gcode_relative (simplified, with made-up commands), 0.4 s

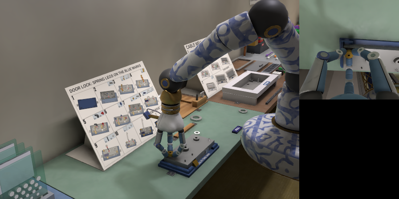R 427 239 872, 1 0 -100, -59 -81 -1, 16, tips 0 -16 146, 13 8 146, -14 8 146. Base. Camera 71 1113 1426, 41 -84 -36, -90 -43 -2

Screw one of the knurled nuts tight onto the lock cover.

G91 G1 X0.0 Y0.0 Z0.0 A-0.5 B0.1 C21.9 S20.3
M100 (thumb) 0.0 -10.0 3.2
M100 (index) 10.5 5.1 4.4
M100 (middle) -11.8 8.6 5.5
